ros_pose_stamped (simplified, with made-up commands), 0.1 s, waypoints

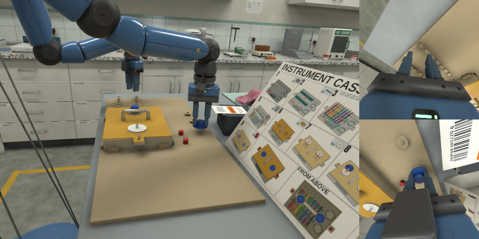R 647 -34 55, 0 0 -100, 96 -26 0, 27. L 446 340 69, 0 0 -100, 58 -82 0, 35. Base. Camera 395 -731 355, 23 90 -38, 97 -23 6
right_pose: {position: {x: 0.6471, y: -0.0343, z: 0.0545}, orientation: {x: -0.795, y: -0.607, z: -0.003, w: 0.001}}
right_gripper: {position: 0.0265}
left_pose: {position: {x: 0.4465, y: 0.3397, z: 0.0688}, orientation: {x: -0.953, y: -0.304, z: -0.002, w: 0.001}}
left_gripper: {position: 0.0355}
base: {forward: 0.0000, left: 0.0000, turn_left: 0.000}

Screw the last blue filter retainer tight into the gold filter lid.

right_pose: {position: {x: 0.6378, y: -0.0361, z: 0.0606}, orientation: {x: -0.795, y: -0.607, z: -0.001, w: -0.003}}
right_gripper: {position: 0.0004}
left_pose: {position: {x: 0.4462, y: 0.3401, z: 0.0685}, orientation: {x: -0.953, y: -0.304, z: -0.002, w: 0.000}}
base: {forward: 0.0007, left: -0.0002, turn_left: 0.000}
